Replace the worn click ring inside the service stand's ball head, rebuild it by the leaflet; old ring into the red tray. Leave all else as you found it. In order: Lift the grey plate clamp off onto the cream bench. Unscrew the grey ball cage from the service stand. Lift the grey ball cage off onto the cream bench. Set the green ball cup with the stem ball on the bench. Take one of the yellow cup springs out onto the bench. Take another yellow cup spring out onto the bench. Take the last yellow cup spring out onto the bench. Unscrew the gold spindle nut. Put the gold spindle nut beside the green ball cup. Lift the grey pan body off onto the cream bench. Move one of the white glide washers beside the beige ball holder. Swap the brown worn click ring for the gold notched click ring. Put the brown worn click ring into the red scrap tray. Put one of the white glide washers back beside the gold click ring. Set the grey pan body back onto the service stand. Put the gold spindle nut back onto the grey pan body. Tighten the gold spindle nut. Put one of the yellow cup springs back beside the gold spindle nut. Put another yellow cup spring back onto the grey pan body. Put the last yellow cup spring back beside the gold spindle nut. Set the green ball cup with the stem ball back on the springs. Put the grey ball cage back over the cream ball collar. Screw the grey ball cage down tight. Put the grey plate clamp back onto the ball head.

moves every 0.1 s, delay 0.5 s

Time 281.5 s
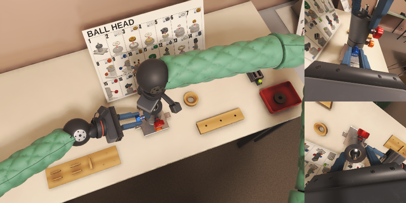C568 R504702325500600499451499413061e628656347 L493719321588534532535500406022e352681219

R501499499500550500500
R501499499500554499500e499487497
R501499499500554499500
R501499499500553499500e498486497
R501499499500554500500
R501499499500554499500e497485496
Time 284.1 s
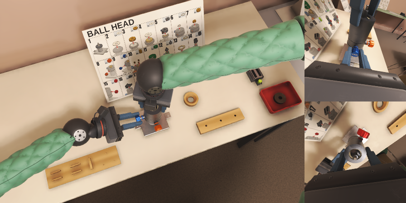C568 R504702325500600499597500474061e625611329 L493719321588535532535499406022e352682219

R501499499501508500500
hold
hold
hold
R501499500500502500500
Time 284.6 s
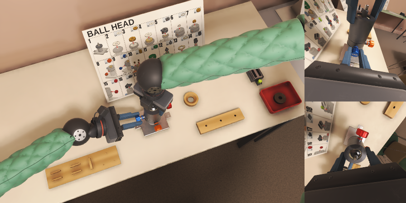C568 R504702325500600499582500442061e624606326 L493719321588534532534499406022e352682219

R501499499500507500500
R501499499500512500500
R501499499501511500500
hold
hold
hold
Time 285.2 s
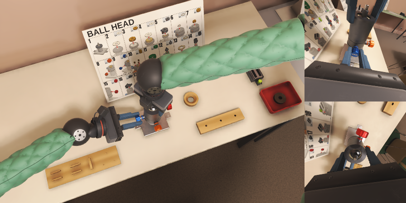C568 R504702325500600499579499438061e623604324 L493719321588534532534499406022e352682219

L501498499500500500500
hold
hold
hold
L501499499500500500500
hold
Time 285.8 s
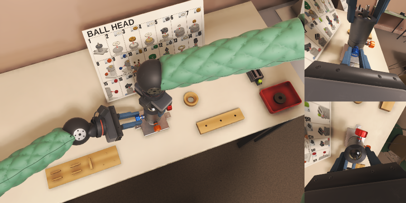C568 R504702325500600500573500431061e623602323 L493719321588534532534500406023e352682219

hold
hold
R501499499499502500511 L501498499500499500522
hold
hold
hold
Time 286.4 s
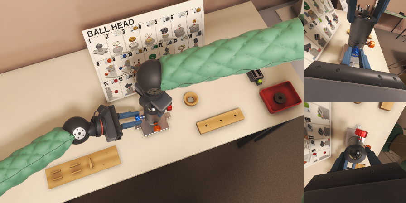C568 R504702325500600500572500431061e623602323 L493719321589534531533500406023e352683219

R501496500 L500498499
R502485500 L496496496500499500500
R508477502500498500506 L490494493
R529484511501491500500e529508499 L481490490
R549495521501485501500e548521501 L474488488
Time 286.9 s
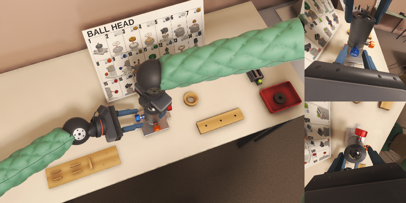C568 R504702325500600499571499430072e622602323 L493718321588534532534500406045e352683219

R559504526500483500500e556528501 L471486488
R560509527500482500500e553530499 L470486488
R559512527500482500500e552532497 L469487488
R558513527500482499500e550532494 L471488488
R557514526500482499500e546531491 L479490491
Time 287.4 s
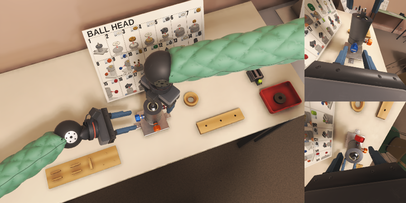C568 R512696328500600500577500436078e630602322 L485716318588534533535500406045e351683212

R558514526501482499500e545532489 L487493495
R559515526501482500500e543534487 L495496498
R559516526500482500500e541533485 L500498499
R559517527500482500500e538532483
R558516526501483499500e533529483
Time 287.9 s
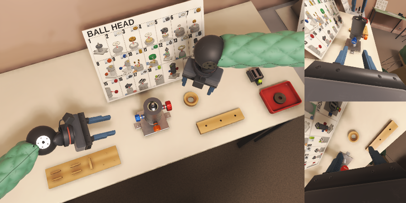C568 R544702344500600499594500466078e663618318 L469709312588534533535500406045e348683192

R558517526501483499500e531529482
R557518525501483499500e527528483
R555521525501483500500e523526484
R549521522500484500500e519524487
R535520516500489499500e512524494
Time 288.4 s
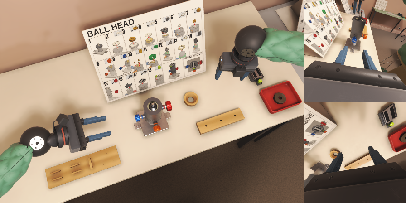C568 R576711358499600499600501500078e688636309 L467708311588534533535500406045e348683188

R520517509501494499500e505520500
R507509503e501512503
R502502500e498503504
R500499499
R500499499500500500500
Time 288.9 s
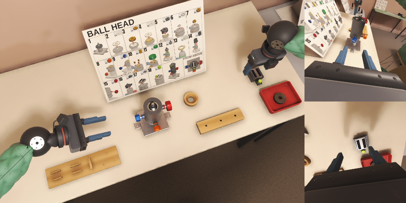C568 R605723371499600499595501531078e705652297 L467708311588534532535500406045e348683188

hold
hold
hold
hold
R499498499
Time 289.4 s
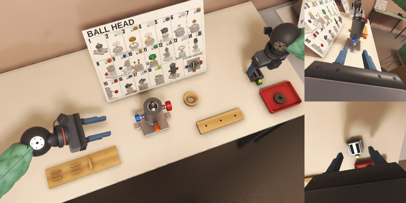C568 R608727373500600500594500534078e708658296 L467708311588534532535500406045e348683188

R498498499 L499499499
L498499499
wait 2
R501500499
R501505499
R501511499
R501516500
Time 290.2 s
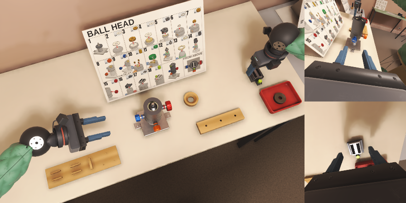C568 R607727373500600500594500534078e707657296 L466708311588534532535500406045e348683188

R500518500
R500515499
R500509498
R500504498
R500500499500500500461
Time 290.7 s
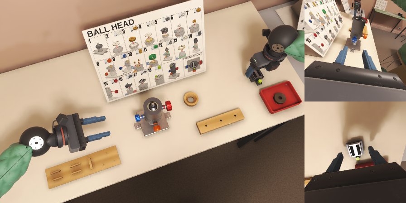C568 R608731373500600500594500534078e707659297 L466708311588534532535500406045e348683188

hold
hold
hold
hold
hold
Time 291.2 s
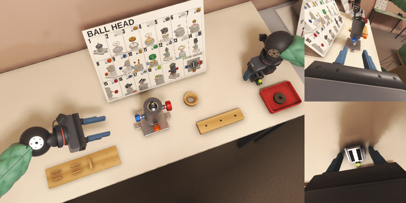C568 R608737373500600500594500534078e707661297 L466708311588534532535500406045e348683188

R500491499
R499481499e497492502
R493471495e494487504
R483466491e491484507
R471467486
R461473481
R457477480
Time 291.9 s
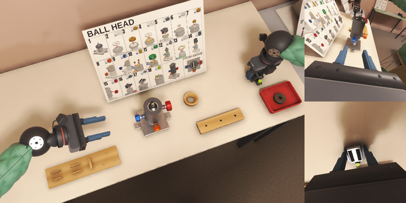C568 R608736373500600500594500534051e707661297 L466708311588534532535500406045e348683188

R456478479e475478521
R457479479e472476521
R457479478e471478521
R456480478e470479521
R456481479e467479521
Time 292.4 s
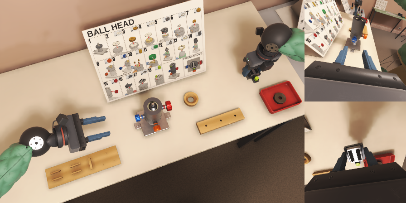C568 R596721368500600500594500534051e703653301 L466708311588534532535500406045e348683188

R456481479e465479521 L501498499
R457481479e464480520
R456481478e462479519
R457483479e462480517
R457482479500499501500e460481516
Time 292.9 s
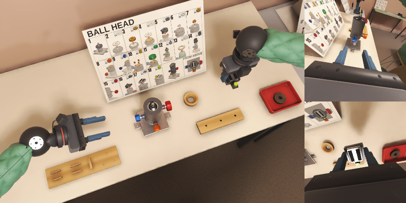C568 R572710356500600500594500534051e689641311 L466708311588534532535500406045e348683188

R457483478e460482515
R456483478e455482515
R456484479e454483514
R456485478e454485512
R456486478e453486510
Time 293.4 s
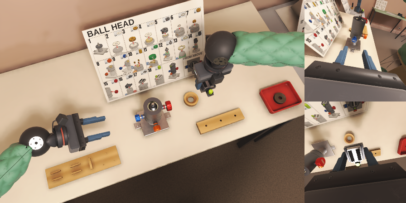C568 R547700345500600500594500534051e669628320 L466708311588534532535500406045e348683188

R458488479e454488509
R463491482e458491508
R475498487e469496507
R486503492
R495503496
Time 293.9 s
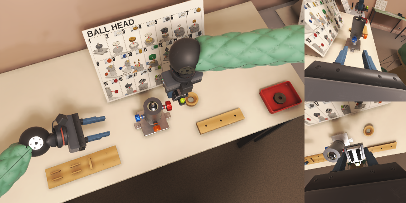C568 R522692333500600500594500534051e646617326 L466708311588534532535500406045e348683188

R500501498
hold
hold
hold
hold
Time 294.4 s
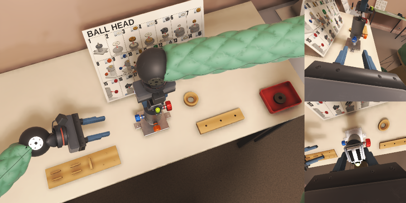C568 R504690325500600500594500534051e629611328 L466708311588534532535500406045e348683188

hold
R502499500
R503499500
R502498499
hold
R501498499
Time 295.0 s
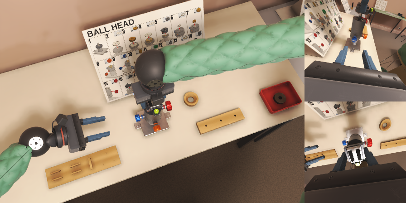C568 R504691325500600500594500535051e628612329 L466708311588534532535500406045e348683188

hold
R501500499
R501501499
R501502499
R501503499
R502503499
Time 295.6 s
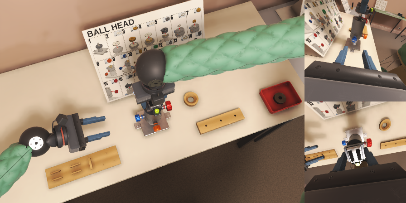C568 R504691325500600500594500534051e629612329 L466708311588534532535500406045e348683188

R502502500
R501501500
hold
R501498499
hold
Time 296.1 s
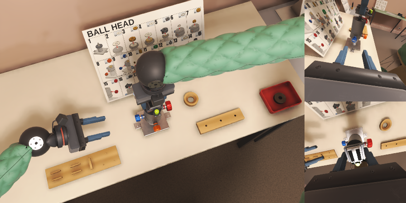C568 R504693325500600500594500534051e628613329 L466708311588534532535500406045e348683188

hold
hold
hold
R501499499
R501502499
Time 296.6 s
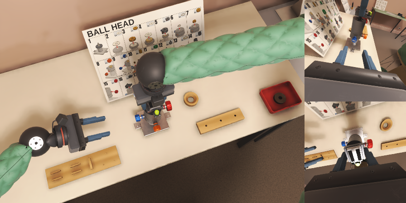C568 R504694325500600500594500534051e628613330 L466708311588534532535500406045e348683188

R501506499
R501507499
R501510500500499500500
hold
R501509500
R501506500e496503502
R501503500e496501501
R501499500
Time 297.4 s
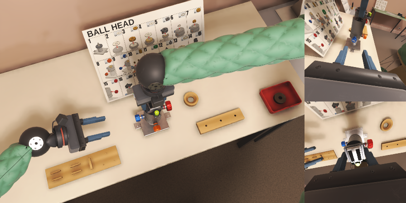C568 R504694325500600500594500534051e628614330 L466708311588534532535500406045e348683188

R501496499
R501496499
hold
hold
hold
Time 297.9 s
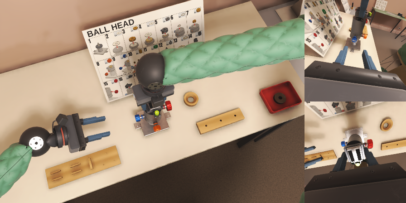C568 R504695325500600499594500535051e628613330 L466708311588534532535500406045e348683188

R501498499
L501499499
hold
hold
R502499499500500500527
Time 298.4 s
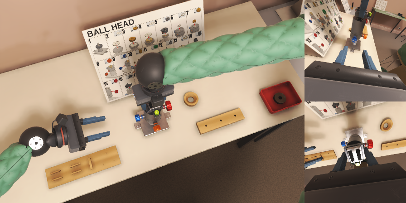C568 R504694325500600500594500535051e628613329 L466708311588534532535500406045e348683188

hold
R501498499
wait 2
R502493500
R502486500
R501476499
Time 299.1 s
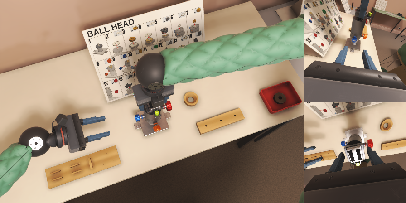C568 R504694325500600500594500535078e628613330 L466708311588534532535500406045e348683188

R501469499
R501464499e499489493
R502463499e499488492
R501469499e498492495
R501478499e497496498
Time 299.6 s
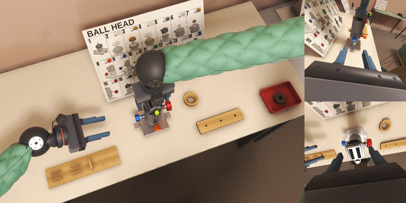C568 R504691325500600500594500535078e628612329 L466708311588534532535500406045e348683188

R501488500
hold
hold
hold
hold
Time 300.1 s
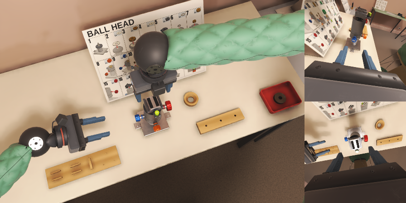C568 R504673325500600500594500535078e630606324 L466708311588534532535500406045e348683188

hold
hold
hold
hold
hold
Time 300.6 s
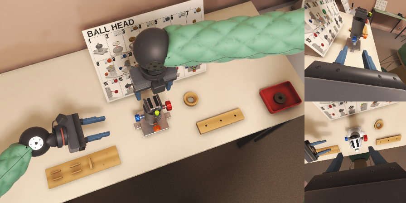C568 R504671325500600500594500535078e630605324 L466708311588534532535500406045e348683188

hold
hold
hold
hold
hold
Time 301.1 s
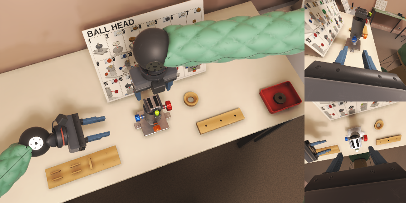C568 R504671325500600500594500535078e630605324 L466708311588534532535500406045e348683188

done
